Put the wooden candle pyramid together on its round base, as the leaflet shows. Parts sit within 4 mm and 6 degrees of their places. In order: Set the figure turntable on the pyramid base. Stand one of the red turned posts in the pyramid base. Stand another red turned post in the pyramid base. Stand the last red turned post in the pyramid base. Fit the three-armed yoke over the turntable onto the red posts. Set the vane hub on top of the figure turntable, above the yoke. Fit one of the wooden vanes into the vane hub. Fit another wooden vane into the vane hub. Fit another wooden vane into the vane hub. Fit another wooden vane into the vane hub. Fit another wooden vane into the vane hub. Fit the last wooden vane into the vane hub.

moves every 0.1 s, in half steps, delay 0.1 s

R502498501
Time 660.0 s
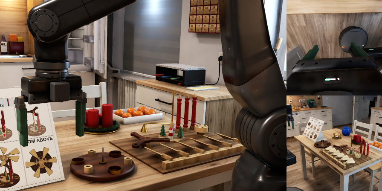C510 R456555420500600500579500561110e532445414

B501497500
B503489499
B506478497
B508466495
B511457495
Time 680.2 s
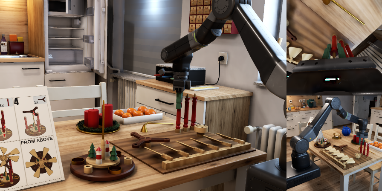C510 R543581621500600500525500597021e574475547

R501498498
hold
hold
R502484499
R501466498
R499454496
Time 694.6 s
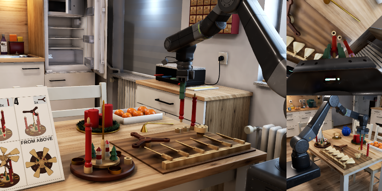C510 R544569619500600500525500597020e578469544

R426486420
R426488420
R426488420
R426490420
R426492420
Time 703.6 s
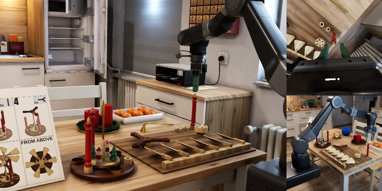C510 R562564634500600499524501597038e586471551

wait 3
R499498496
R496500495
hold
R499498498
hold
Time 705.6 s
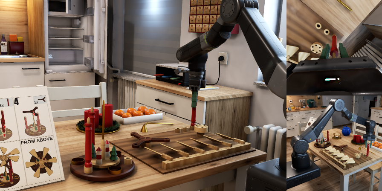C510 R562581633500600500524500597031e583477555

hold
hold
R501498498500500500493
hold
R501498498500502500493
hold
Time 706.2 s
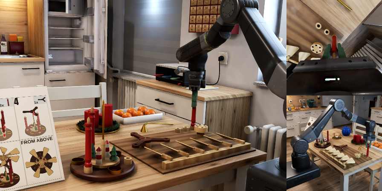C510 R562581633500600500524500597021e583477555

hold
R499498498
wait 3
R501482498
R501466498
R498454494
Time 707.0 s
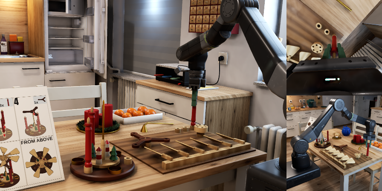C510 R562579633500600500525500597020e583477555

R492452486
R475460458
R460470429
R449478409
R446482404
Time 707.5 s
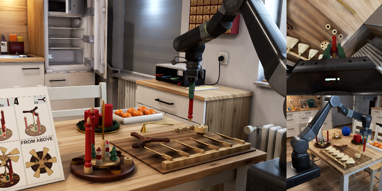C510 R555569623500600500525500597020e583469546

R444486404
R444488404
R443490402
R443490402
R444492404
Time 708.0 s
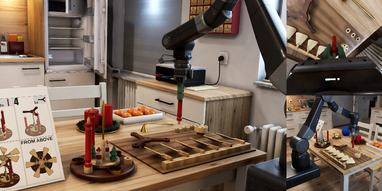C510 R540566597500600500525500597020e579459530

R444492404
R446494404
R446494404
R446494404
R444494404
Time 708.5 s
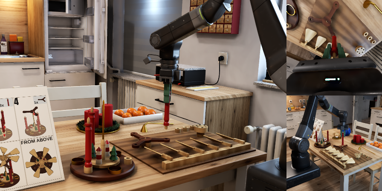C510 R524565571500600500525500597020e576454515

R444496404
R444498404
R446498404
R446498404
R446500404
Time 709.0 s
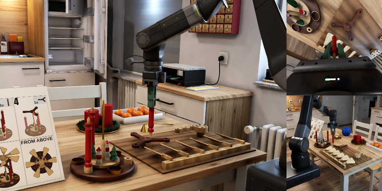C510 R509564546500600500525500597020e571453503

R446502404
R446504406
R450506411
R460510431
R475512451
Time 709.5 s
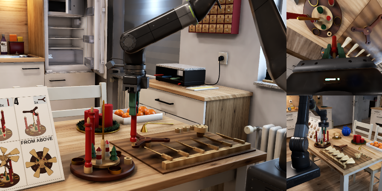C510 R494566521500600500525500597020e565455492

R489510476
R498506492
hold
hold
hold
hold
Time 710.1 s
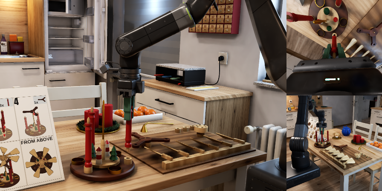C510 R491568516500600500525500597020e562456490

R502498501
R505498503
hold
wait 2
R502510499
R502522499
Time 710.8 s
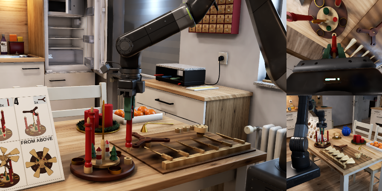C510 R491568517500600500525500597020e562456490

R502526501
R502520501501500502500
R502514499
R504512499
R504512499
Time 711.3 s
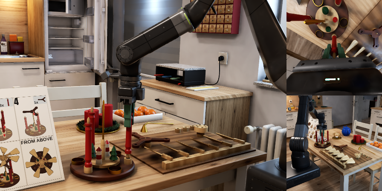C510 R491574517499600500525500597020e560458490

R502512499
R502514499
R502514499
hold
hold
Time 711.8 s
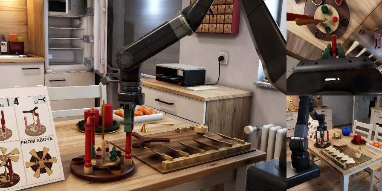C510 R491578517499600500525500597020e558459491

hold
R502498501500500500515
R502496501
hold
hold
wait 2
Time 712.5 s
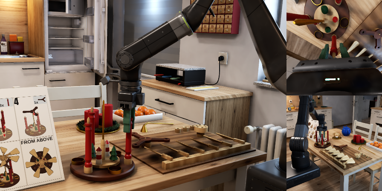C510 R491578517499600500525500597035e558459491

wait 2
R502476499
R502450499
R503420503500504500500
R505408515500508500500
R511434551500518500500
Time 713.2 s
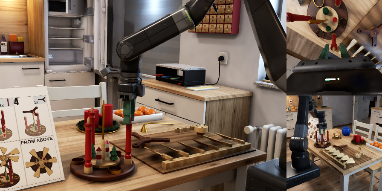C510 R491568517499600500526500596035e562456490

R514474588500526500500
R514510609500528500500
R516528608499528498500
R515538604500530500500
R516544602500530500500
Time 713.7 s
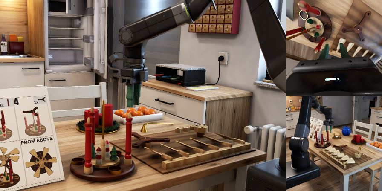C510 R494563539500600500546501589035e564456500

R515550598502528499500
R514556596502528499500
R515562592501530502500
R513566586501530502500
R512574576502528499500
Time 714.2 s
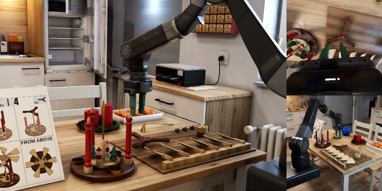C510 R498577565500600499569501572035e556467516

R511578565502526499503
R507568544501520502500
R504552522501514502500
R502528506
R502512501502502499500
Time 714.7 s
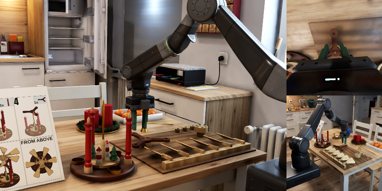C510 R500596580500600499583501556038e550479528

hold
hold
hold
R502516499500500500495
R502536499
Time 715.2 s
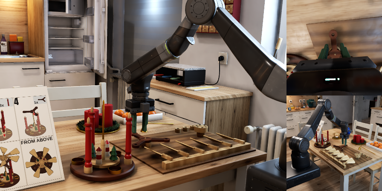C510 R500598580500600500583500556038e549480528

R501542498500500500493
R499534498
R502520499
hold
hold
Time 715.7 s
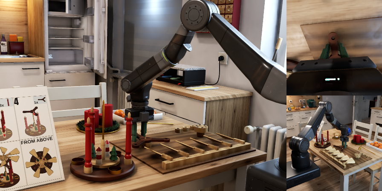C510 R500607580500600500583500556031e546485530

R502498499500500500493
hold
R502498499501500502493
hold
R502498499500500500493
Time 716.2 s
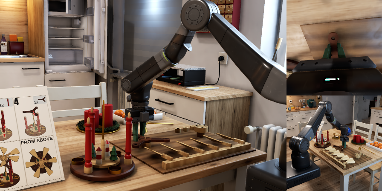C510 R500607580500600500583500556019e546485530

hold
hold
hold
R502482499
R502466499
R501452498
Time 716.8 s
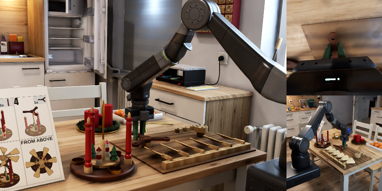C510 R500604580500600500583500556019e546484530

R501444498
R501426496
R497412490
R490402482
R486398475
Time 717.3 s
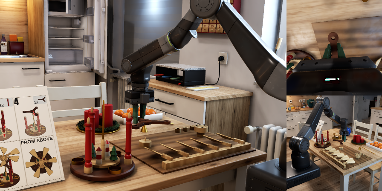C510 R499586579500600501583500556019e552475525

R481400464
R474406456
R469414445
R464420438
R458430429
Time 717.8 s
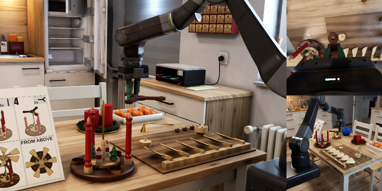C510 R492561567500600501583500556019e558465515

R454440424
R453450420
R450458417
R447468414
R446478410
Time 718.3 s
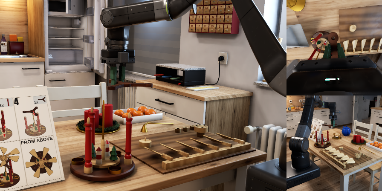C510 R478547546500600501583500556019e557462504

R446494412
R452508416
R465520440
R481524464
R493520485
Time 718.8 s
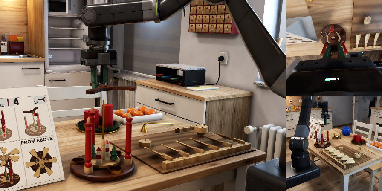C510 R465549526500600501583499556019e550466494

R501510496
hold
hold
hold
R502510499
R501522498
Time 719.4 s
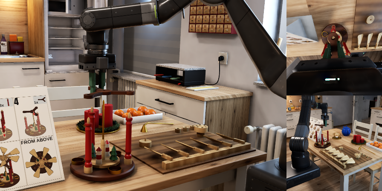C510 R464551525500600500583500556019e548467494

R501522498
R504516499
R504514501
R502516499
R502524499
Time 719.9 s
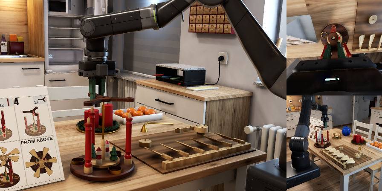C510 R464557525500600500583500556019e547468494

R502530499
R502530499
R504528499
R504522499
R502516499
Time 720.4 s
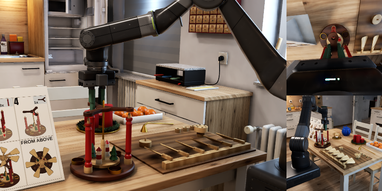C510 R464565525500600500583500556019e545470494

R502512499
R502514499
R504514499
R504514499
R502508499
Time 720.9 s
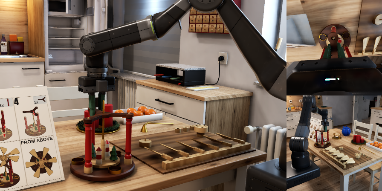C510 R464569525500600500583500556019e543472495

R502502501
hold
hold
R502498499500500500513
hold
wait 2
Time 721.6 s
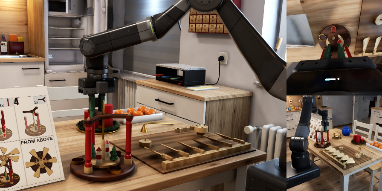C510 R464570525500600500583500556019e543472495

hold
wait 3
R504474499
R506448500501500502504
R518424511
R535416527500500500508
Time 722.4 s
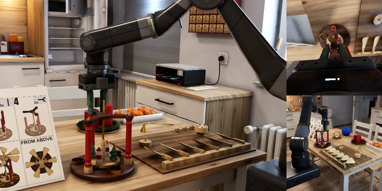C510 R465565525500600500583500556032e545470494

R558430545
R575454561500500500503
R585476568
R588492570499500498504
R588504570
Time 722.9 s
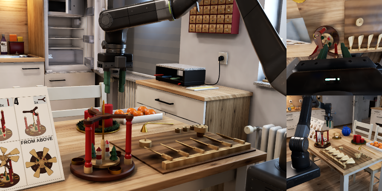C510 R480550538499600500583501556043e559460499

R588512570500500500504
R590518569
R588522570500500500504
R585526568
R585528568502500499503
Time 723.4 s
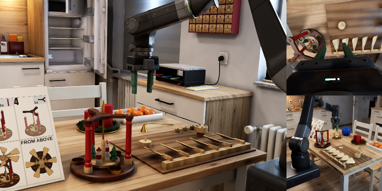C510 R503554557499600500583501556055e570454506

R585530566
R585532566500500500504
R585536566
R583538567502500499504
R582540565
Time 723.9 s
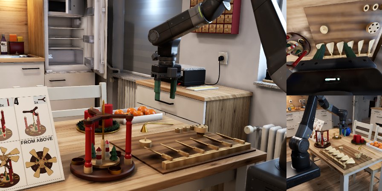C510 R526563575499600499583501556062e576454516

R582542563501500498503
R582544563
R580546564500500500504
R577550562
R575552561500502500504
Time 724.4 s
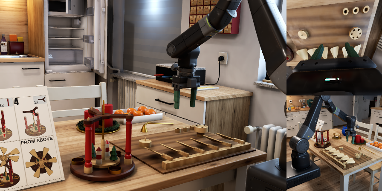C510 R547575592500600500583501556073e580458529

R574556557
R568558553502500499500
R549552537
R530542522
R514526511
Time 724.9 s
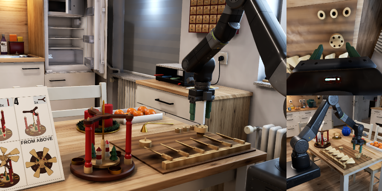C510 R565590607500600499583501556077e584466544

R504512501
R499502498
hold
hold
hold
hold
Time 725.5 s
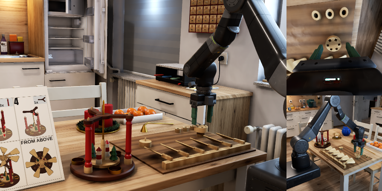C510 R567594608500600500583500556077e583469546

R499498496
hold
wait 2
R499520498500500500496
R499540496500500500493
R498548494
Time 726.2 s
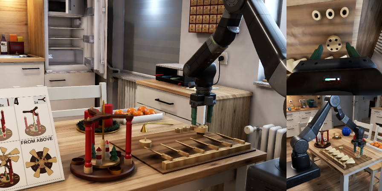C510 R566596608500600500583500556077e583469547

R499542496
R501524496
R501508498
hold
R500498500500500500493
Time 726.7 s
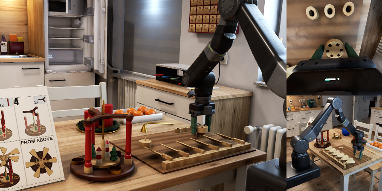C510 R566605607500600500583500556070e580474551

hold
R499498498500500500493
hold
R501498498500500500493
hold
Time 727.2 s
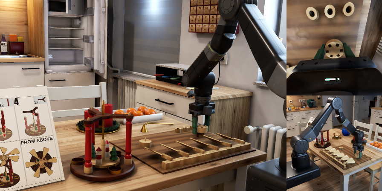C510 R566605608500600500583500556057e580474551

hold
hold
R499480498
R494456494
R481432479
R466422462
